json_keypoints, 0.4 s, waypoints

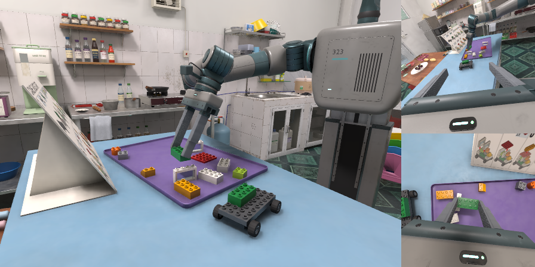R 691 -261 926, 42 -13 -90, -28 -96 0, 62. L 562 304 1109, 25 -90 -35, -97 -20 -17, 128. Base. Camera 1102 204 1135, -70 -67 -26, -69 72 1
{"right": {"points": [641.2, -246.2, 1033.8, 703.0, -221.9, 925.7, 679.8, -300.9, 926.0]}, "left": {"points": [532.8, 412.6, 1150.4, 490.9, 289.4, 1096.3, 633.9, 318.8, 1121.0]}, "base": [0.0, 0.0, 0.000]}

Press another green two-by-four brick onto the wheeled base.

{"right": {"points": [648.0, -205.3, 1050.0, 691.8, -159.1, 942.1, 706.9, -229.7, 942.1]}, "left": {"points": [532.8, 412.6, 1150.5, 490.9, 289.4, 1096.2, 633.8, 318.8, 1121.1]}, "base": [-0.2, 0.1, 0.001]}
